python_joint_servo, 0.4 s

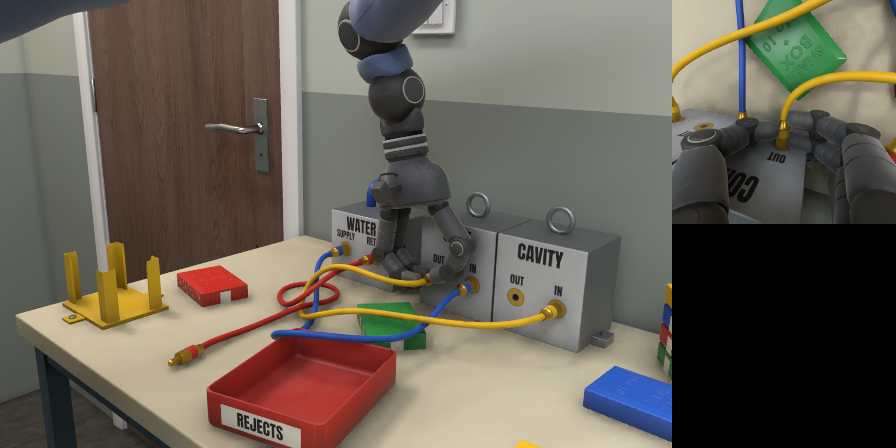R joints 114 24 -128 99 -74 14 77, 781 -217 44, -3 -24 -97, 14 96 -24, 7, tips 0 -16 157, 15 12 160, -15 14 160. Torso joints 610. Camera -4 -586 362, 80 54 -26, 56 -83 0
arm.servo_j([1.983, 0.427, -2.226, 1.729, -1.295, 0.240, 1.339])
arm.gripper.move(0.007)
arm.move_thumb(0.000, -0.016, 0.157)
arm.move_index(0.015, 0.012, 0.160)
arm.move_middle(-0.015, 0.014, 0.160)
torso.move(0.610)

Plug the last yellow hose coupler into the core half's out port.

arm.servo_j([2.018, 0.438, -2.204, 1.771, -1.325, 0.261, 1.349])
arm.gripper.move(0.025)
arm.move_thumb(0.000, -0.024, 0.159)
arm.move_index(0.015, 0.023, 0.160)
arm.move_middle(-0.015, 0.023, 0.160)
